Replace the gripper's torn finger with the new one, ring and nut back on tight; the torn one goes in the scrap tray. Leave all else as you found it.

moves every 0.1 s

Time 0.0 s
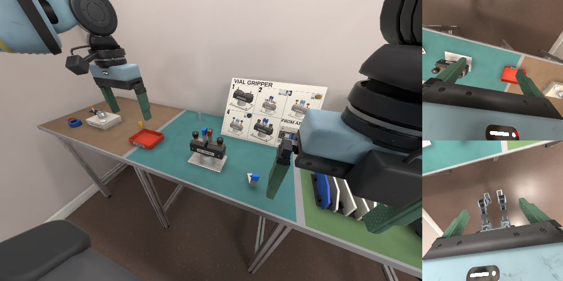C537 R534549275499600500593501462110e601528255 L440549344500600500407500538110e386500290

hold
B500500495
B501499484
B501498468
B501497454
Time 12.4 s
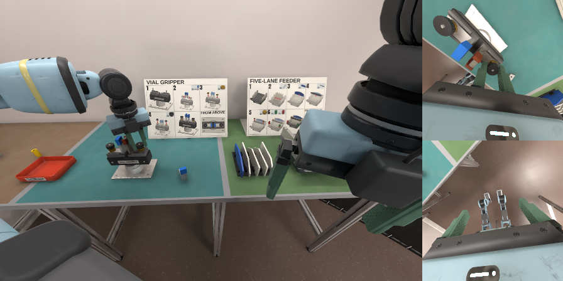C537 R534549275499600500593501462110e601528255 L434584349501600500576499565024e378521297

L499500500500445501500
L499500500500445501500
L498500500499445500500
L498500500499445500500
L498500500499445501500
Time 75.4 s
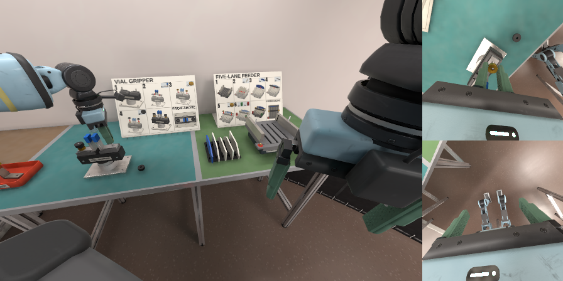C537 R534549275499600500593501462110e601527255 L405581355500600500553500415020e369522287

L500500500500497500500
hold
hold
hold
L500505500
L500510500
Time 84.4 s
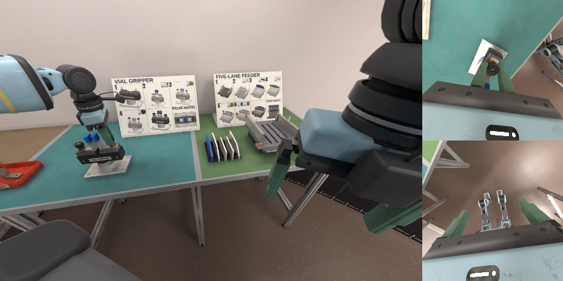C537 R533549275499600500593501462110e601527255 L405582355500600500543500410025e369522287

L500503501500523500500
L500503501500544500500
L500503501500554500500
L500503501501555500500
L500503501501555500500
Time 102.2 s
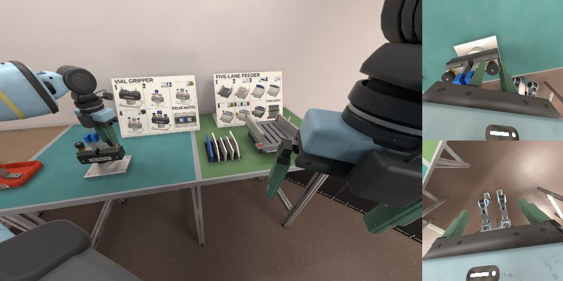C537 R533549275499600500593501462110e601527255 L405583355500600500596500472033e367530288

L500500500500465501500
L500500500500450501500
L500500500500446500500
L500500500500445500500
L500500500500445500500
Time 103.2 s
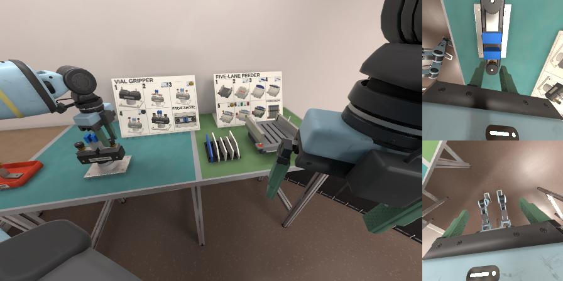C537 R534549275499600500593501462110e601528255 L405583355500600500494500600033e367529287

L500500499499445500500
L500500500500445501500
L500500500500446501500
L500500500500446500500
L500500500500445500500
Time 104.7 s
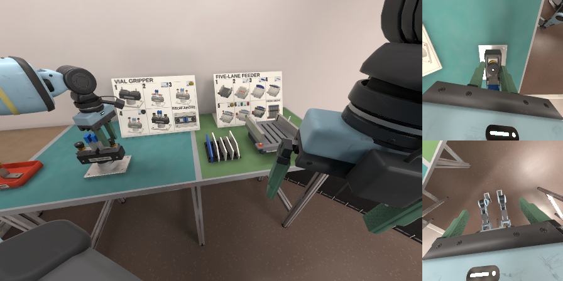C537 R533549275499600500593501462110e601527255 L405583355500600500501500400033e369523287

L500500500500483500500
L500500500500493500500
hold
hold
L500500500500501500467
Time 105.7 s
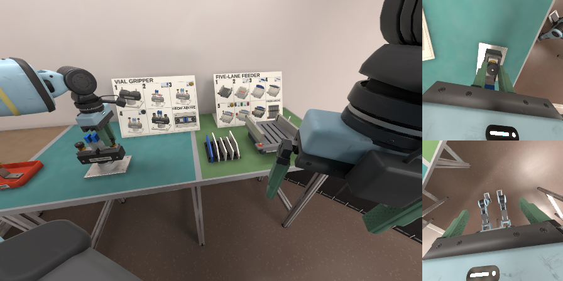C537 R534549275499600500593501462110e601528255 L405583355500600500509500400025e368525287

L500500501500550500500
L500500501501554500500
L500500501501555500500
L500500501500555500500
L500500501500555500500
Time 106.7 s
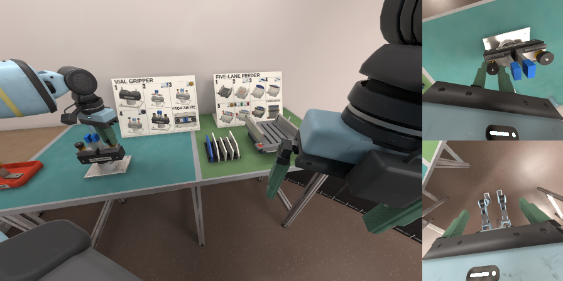C537 R534549275499600500593501462110e601528255 L405583355500600500407500537025e368527288

L500500501500555499500
L500500501500555499500
L500500501500555499500
L499500501500555499500
L499500501500554499500e498505499
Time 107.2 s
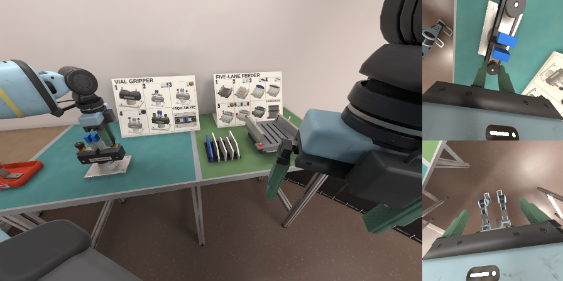C537 R534549275499600501593501462110e601528255 L405583355499600500486500599025e368528288

L499500501500554499500
L500500501500555500500
L500500501500555500500
L499500501500555500500
L499500501500555500500
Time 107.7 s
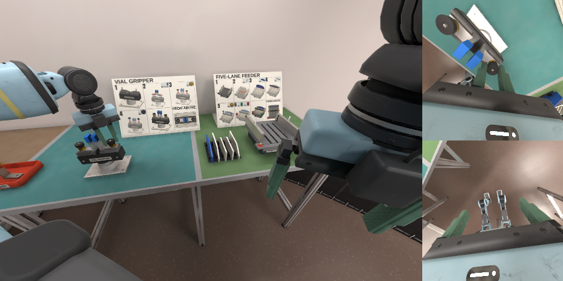C537 R534549275499600500593501462110e601528255 L405583355500600500572500570025e367529288

L499500501500555500500
L500500501500554500500
L500500501500546500500
L500500501500532500500
L500499501500518500500
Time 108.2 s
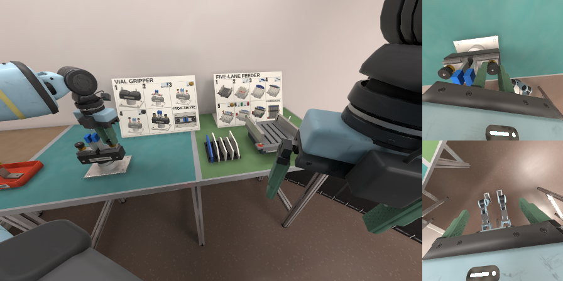C537 R534549275499600501593501462110e601528255 L405583355499600500598501479025e367529288

L500499501500508500500
hold
hold
L500499501500499500514
L500499501500499500508e499504500
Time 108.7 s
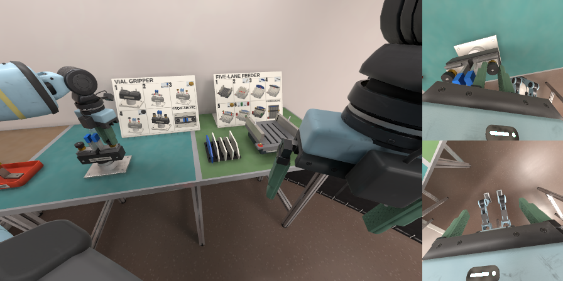C537 R534549275499600500593501462110e601527255 L405583355499600500596501472024e367529288

hold
L499501500
L500500500500496500500
L500500500500477500500
L500500500500456500500
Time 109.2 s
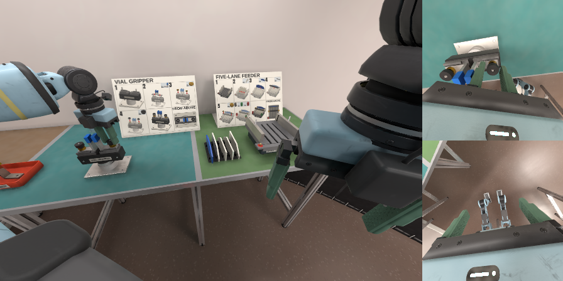C537 R534549275499600500593501462110e601528255 L405583355499600500599501487032e367530288

L500500500500447500500
L500500500500446500500
L500500500500446500500
L500500500500446500500
L500500500500445500500
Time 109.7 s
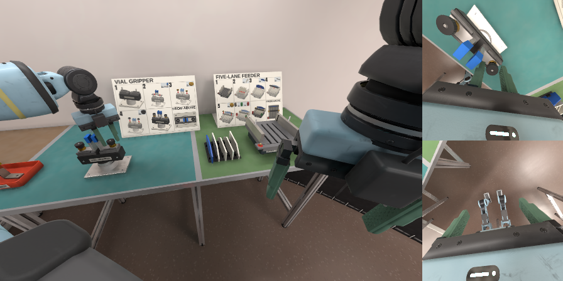C537 R534549275499600500593501462110e601528255 L405583355500600500571500571033e367529288

L500500500500445500500
L500500500500446500500
L500500499499446500500e500501500
L500500499499445500500
L500500500500445501500
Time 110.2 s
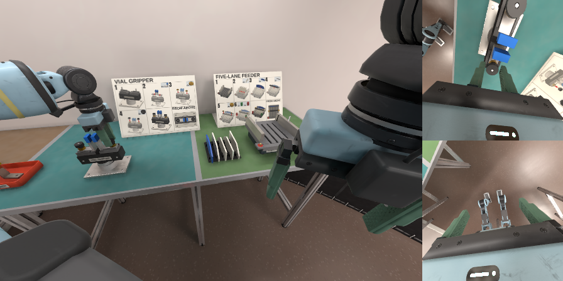C537 R534549275499600500593501462110e601527255 L405583355500600499464501593033e367528287

L500500501500446501500
L500500500500446500500
L500500500500445500500
L500500500500445500500
L500500500500446500500
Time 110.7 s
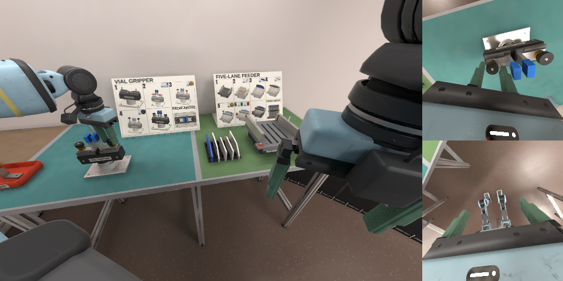C537 R534549275499600500593501462110e601527255 L405583355500600500404500526033e368526287

L500500500500446500500e499501499
L500500500500446500500
L500500500500446500500
L501499500500445500500
L500500500500445500500
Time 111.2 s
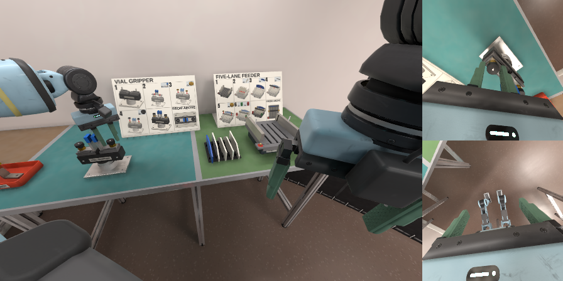C537 R534549275499600500593501462110e601527255 L405583355500600500436500423033e368525287

L500500500500446500500
L500500500500448500500
L500500500500460500500
L500501500500475500500e499503500
L500501500500488500500
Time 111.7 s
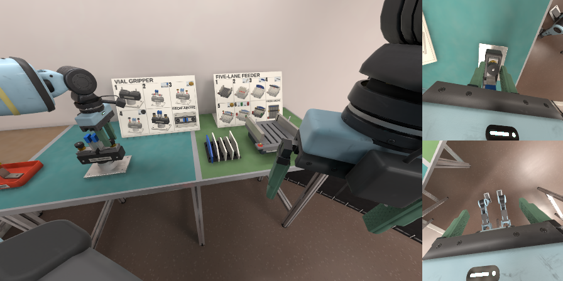C537 R534549275499600500593501462110e601527255 L405583355500600500512500401032e368524287

hold
hold
L500500500500501500468
hold
hold
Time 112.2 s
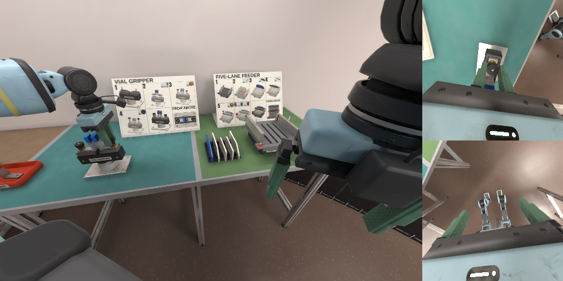C537 R534549275499600500593501462110e601527255 L405583355500600500514500401025e368525287

hold
L500500501501504500500
L500500501501523500500
L500500501501543500500
L500500501501553500500
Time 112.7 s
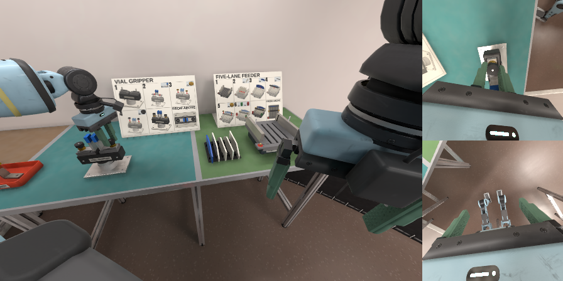C537 R534549275499600500593501462110e601527255 L405583355500600500470500405024e368525287

L500500501500554500500
L500499501500554499500
L500499501500555499500
L500499501500555499500
L500499501501554499500
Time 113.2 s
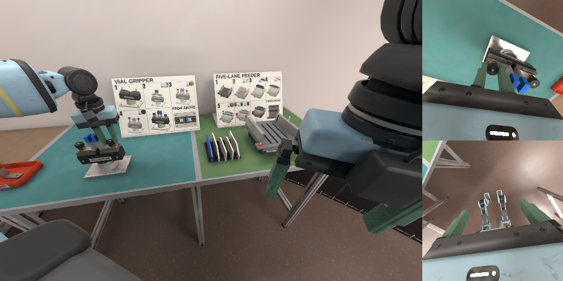C537 R534549275499600500593501462110e601527255 L405583355500600499403500477024e368526287

L500499501501554499500
L500499501500555499500
L500499501500555499500
L500499501500554499500
L499499500500554499500
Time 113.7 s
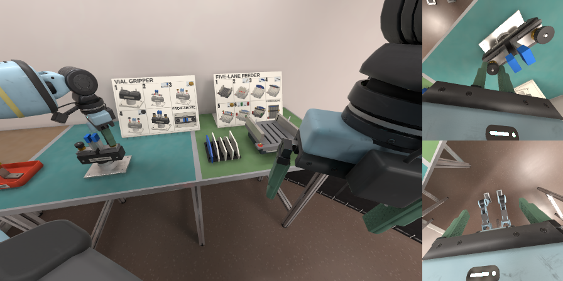C537 R534549275499600500593501462110e601527255 L405583355499600500424500565024e368527288

L499499501500555499500
L499499501500555499500
L499499501500554499500
L499499501500554500500
L499499501500555500500e499504500
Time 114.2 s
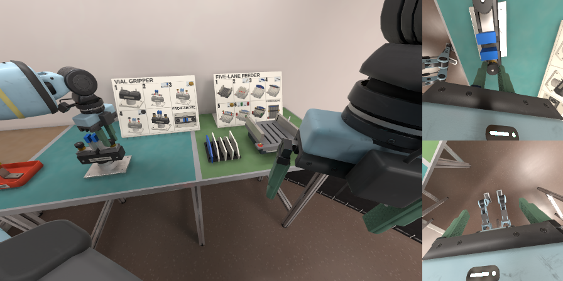C537 R533549275499600500593501462110e601527255 L405583355500600500517500598024e367528288

L499499501500555500500
L499499501500554500500
L499499501500554500500
L499499501500555500500
L499499501500555499500
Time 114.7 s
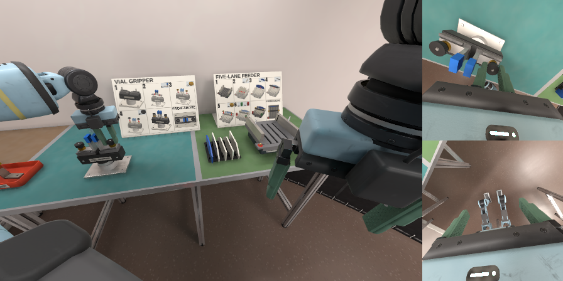C537 R534549275499600500593501462110e601527255 L405583355499600500597501525024e367529288

L499499501500553499500
L500499501501540500500
L500499501501526500500
L500499501500514500500
L500499500500506500500
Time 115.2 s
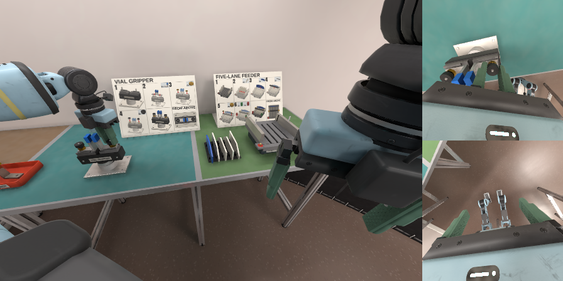C537 R534549275499600500593501462110e601527255 L405583355500600500597500474025e367530288

hold
L499499500
L499499500500501500514
L499499500500501500508
hold
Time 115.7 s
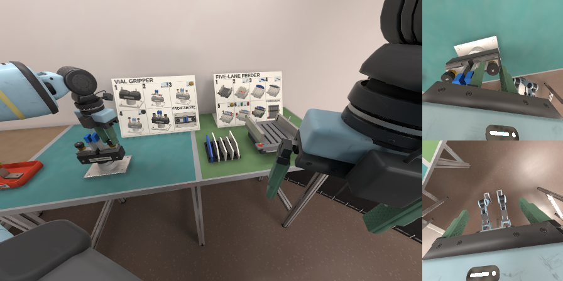C537 R534549275499600500593501462110e601527255 L405583355500600500596500473033e367530288

hold
L500500500
L500496500
L500490500
L501484500
L501480499
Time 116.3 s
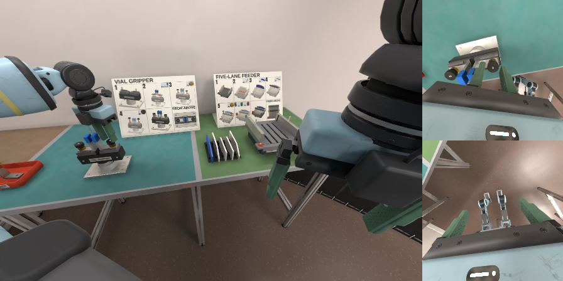C537 R534549275499600500593501462110e601527255 L405579355500600500596500472033e368528288

L500476499
L500473500500500500512
L501469498500497500500e503492501
L503465494500494500522
L508468484500491500500
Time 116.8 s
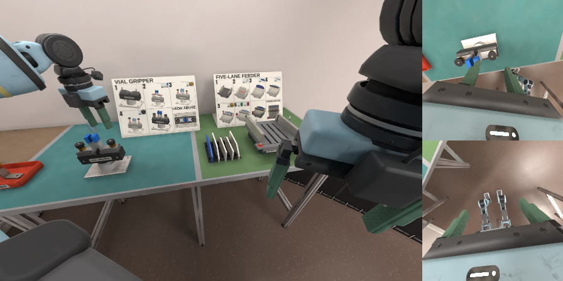C537 R534549276499600500593501462110e601528255 L405563354500600500597500477057e369524287

L513473474500489500513
L516483469499488500500
L516492469499488500500
L512498476499489500500
L508500485499492500500
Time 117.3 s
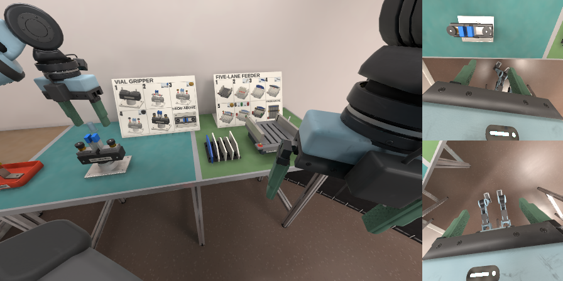C537 R534549276499600500593501462110e601528255 L413555339500600501600500498070e366525283

hold
L501501498500499500500
hold
hold
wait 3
L500501501
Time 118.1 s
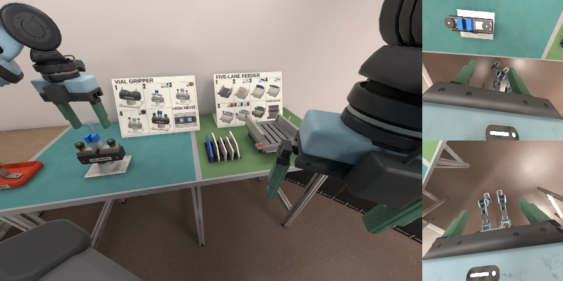C537 R534549276499600500593501462110e601528255 L414555337500600500600500502070e365525283

hold
hold
hold
hold
hold
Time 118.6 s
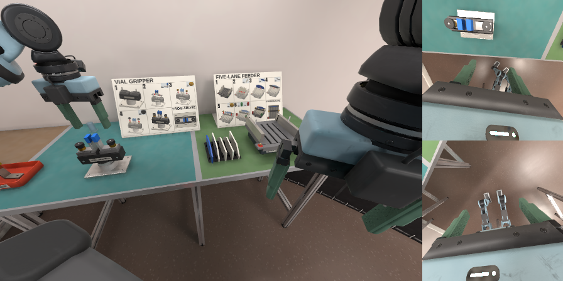C537 R534549276499600500593501462110e601528255 L414555337500600500600500502070e365525283

hold
hold
hold
hold
hold
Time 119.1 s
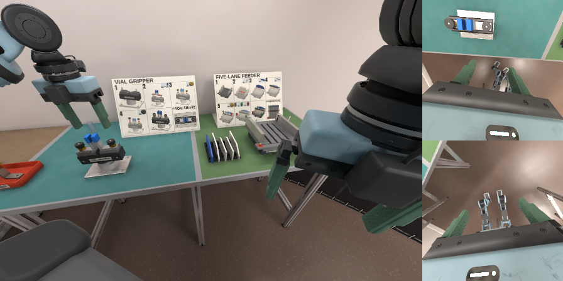C537 R534549276499600500593501462110e601528255 L414555337500600500600500502070e365525283

done
